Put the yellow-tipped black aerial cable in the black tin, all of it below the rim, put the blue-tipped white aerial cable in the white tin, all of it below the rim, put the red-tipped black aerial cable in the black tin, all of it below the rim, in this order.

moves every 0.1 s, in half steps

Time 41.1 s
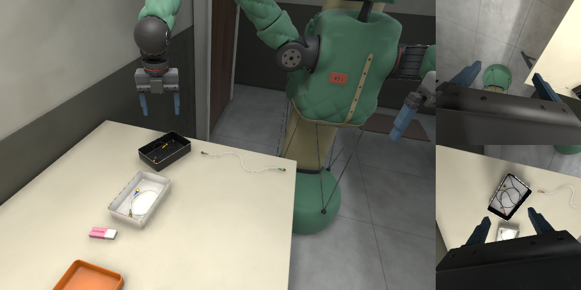C539 R460600411500600500599500512080e485488522 L602572345500600500401500517110e724534374

hold
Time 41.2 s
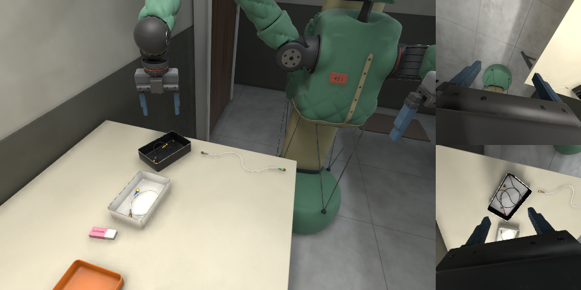C539 R460600411500600500599500512080e485488522 L602572345500600500401500517110e724534374

done
